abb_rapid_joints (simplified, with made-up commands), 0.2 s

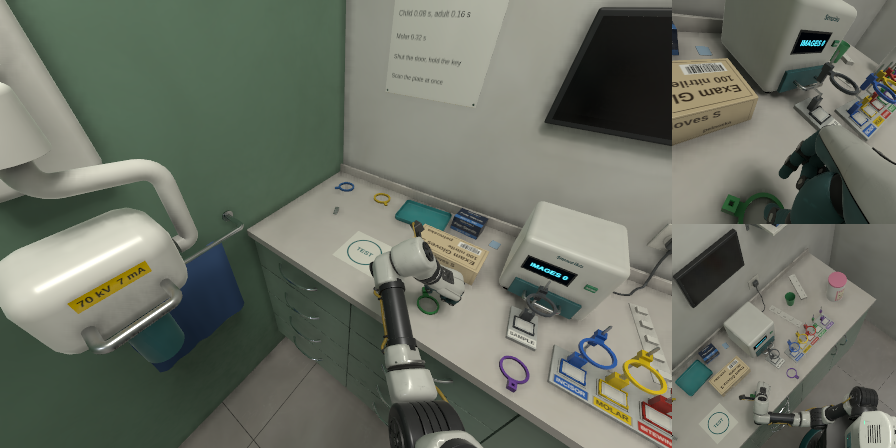R joints 25 -7 80 -47 -97 97, 514 -294 66, 24 -5 -97, -15 -99 1, 16, tips 15 25 124, 15 69 125, 6 43 74, -10 40 66, -22 39 60. Torso joints 456. Base. Camera 78 -5 669, 77 -2 -64, -3 -100 0
MoveAbsJ [25.2,-7.1,79.7,-46.6,-96.7,97.1], v10, fine, tool0;
g_MoveTo 16.3;
Set_thumb [15.3,24.8,123.9];
Set_index [15.0,69.3,125.1];
Set_middle [5.9,43.0,73.6];
Set_ring [-10.1,40.3,66.2];
Set_little [-21.6,39.1,59.7];
Set_torso [455.6];
Set_base [0.0,0.0,0.0];

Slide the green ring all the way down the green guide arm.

MoveAbsJ [26.3,-8.2,75.9,-46.5,-93.6,97.5], v150, fine, tool0;
g_MoveTo 16.6;
Set_thumb [15.7,24.3,123.9];
Set_index [14.8,69.2,125.1];
Set_middle [5.7,43.1,73.9];
Set_ring [-10.1,40.4,65.6];
Set_little [-21.3,39.1,59.8];
Set_base [0.0,-0.1,0.0];
